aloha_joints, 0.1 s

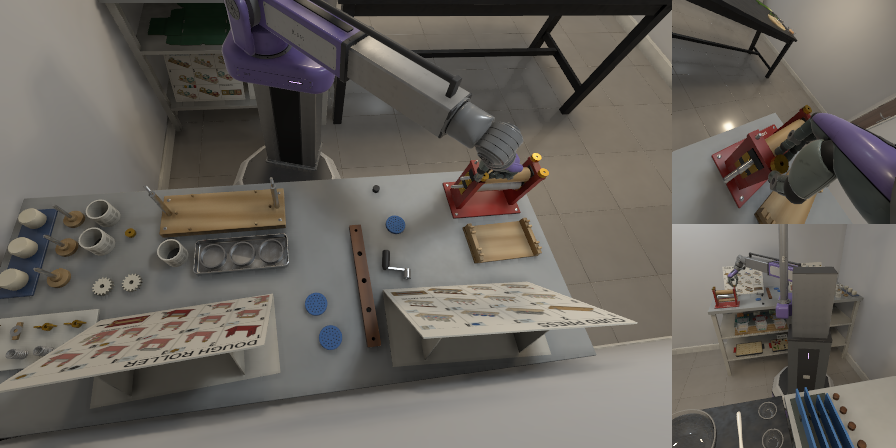R joints -55 93 251 36 -83 -76, 390 676 1038, 0 0 -100, -63 77 0, 21, tips 15 28 122, 23 64 123, 7 64 123, -9 31 78, -18 32 70. Torso joints 696. Base. Camera 933 317 1705, -44 -1 -90, -16 98 7
[-0.957, 1.631, 0.251, 0.623, -1.456, -1.321, 0.22, 0.015, 0.028, 0.122, 0.023, 0.064, 0.123, 0.007, 0.064, 0.123, -0.009, 0.031, 0.078, -0.018, 0.032, 0.070, 0.696, 0.000, 0.000, 0.000]

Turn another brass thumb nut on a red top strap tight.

[-0.961, 1.632, 0.235, 0.596, -1.372, -1.191, 0.03, 0.016, 0.043, 0.116, 0.022, 0.058, 0.121, 0.006, 0.058, 0.120, -0.009, 0.030, 0.074, -0.017, 0.031, 0.066, 0.696, 0.000, 0.000, 0.000]
